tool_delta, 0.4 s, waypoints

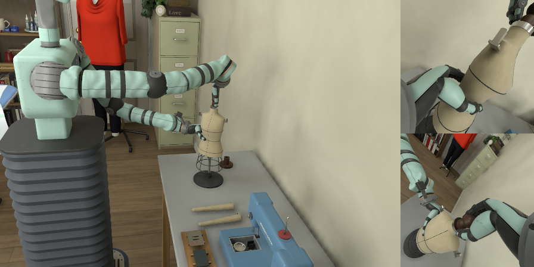R 89 482 1306, 0 100 0, -3 0 100, 24, tips 12 21 105, 17 58 105, 3 58 105. L 81 642 1311, 56 17 -81, -83 0 -56, 57, tips 12 -5 104, 17 -74 105, 4 -74 105. Base. Camera 860, 2 43 90, 100 -6 0

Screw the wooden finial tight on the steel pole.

R501500500500500500492t500505500i500496500m501496500 L500500500500500500485t502483499i500513500m500507499 B500500500
